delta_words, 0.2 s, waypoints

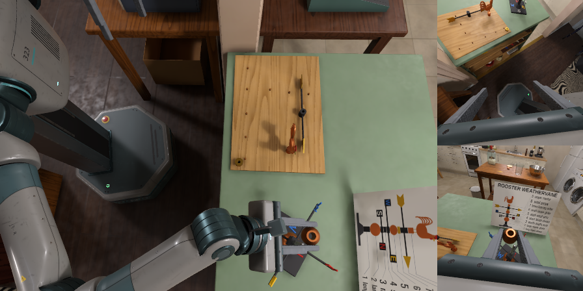R 166 669 -6, 78 63 -2, -2 0 -100, 38. L -305 650 576, 13 90 -41, -52 -29 -80, 128. Base. Camera 1780, -6 95 30, 100 6 0

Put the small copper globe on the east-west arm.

R left 10 down 9 near 16 ccw 1 close 10 L right 0 tipaway 0 B501500500
